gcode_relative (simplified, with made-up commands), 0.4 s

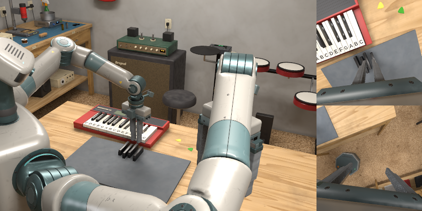R 387 -480 1272, 0 0 -100, 0 -100 0, 128. L 635 209 944, 0 0 -100, 24 -97 0, 22. Base. Camera -162 -900 1776, 57 69 -44, 78 -63 2

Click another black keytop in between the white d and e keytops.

T2 G91 G1 X-5.2 Y-17.0 Z-13.3 A0.2 B-0.1 C7.1 S21.9
